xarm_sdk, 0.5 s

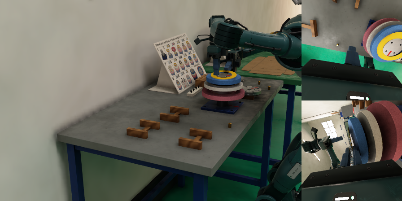R 398 -20 170, -8 98 -16, 2 -16 -99, 10. L 374 193 211, 0 0 -100, 1 -100 0, 0. Base. Camera -166 1730 620, 47 -83 -31, -88 -48 -3
right.set_servo_cartesian([398.5, -20.5, 170.3, -99.2, -0.2, 4.5])
right.set_gripper_position(75)
left.set_servo_cartesian([374.1, 192.9, 210.7, -179.8, 0.1, 0.4])
left.set_gripper_position(0)
base.move(0.0, 0.0, 0.0)

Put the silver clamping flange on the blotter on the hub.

right.set_servo_cartesian([398.6, -20.5, 171.0, -111.5, -0.3, 4.6])
right.set_gripper_position(65)
left.set_servo_cartesian([347.5, 109.4, 210.6, -180.3, -0.2, 10.9])
left.set_gripper_position(9)
base.move(0.0, 0.2, 0.0)
